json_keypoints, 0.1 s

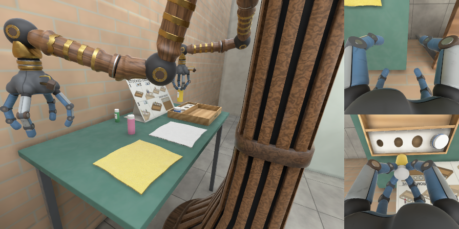R 506 -500 193, 1 -1 -100, 73 69 0, 36, tips 0 -29 178, 29 0 179, 0 27 178, -26 0 179. L 580 419 161, 0 0 -100, -70 71 0, 130, tips 0 75 179, 74 0 179, 0 -75 179, -74 0 179. Base. Camera -61 654 378, 46 -83 -31, -87 -49 4
{"right": {"points": [504.9, -498.1, 312.8, 485.4, -519.0, 192.9, 526.4, -480.4, 192.7], "thumb": [0.0, -29.0, 178.3], "index": [29.4, -0.3, 178.7], "middle": [0.3, 26.9, 178.4], "ring": [-26.3, 0.0, 178.9]}, "left": {"points": [579.9, 418.9, 280.7, 527.0, 472.6, 161.0, 632.6, 366.2, 160.4], "thumb": [0.0, 74.9, 178.8], "index": [74.0, 0.0, 179.2], "middle": [0.0, -74.6, 179.0], "ring": [-74.0, 0.0, 179.2]}, "base": [0.0, 0.0, 0.000]}

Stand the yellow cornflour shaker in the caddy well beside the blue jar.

{"right": {"points": [468.4, -453.5, 310.7, 453.2, -468.5, 190.8, 483.0, -439.5, 190.6], "thumb": [0.0, -15.4, 171.6], "index": [7.6, -0.4, 167.5], "middle": [0.3, 7.1, 168.5], "ring": [-4.3, -0.1, 167.5]}, "left": {"points": [579.6, 418.7, 280.7, 526.6, 472.5, 161.0, 632.3, 366.0, 160.4], "thumb": [0.0, 74.7, 179.5], "index": [74.4, 0.0, 179.2], "middle": [0.0, -74.3, 179.0], "ring": [-74.4, 0.0, 179.2]}, "base": [0.1, 0.0, 0.000]}
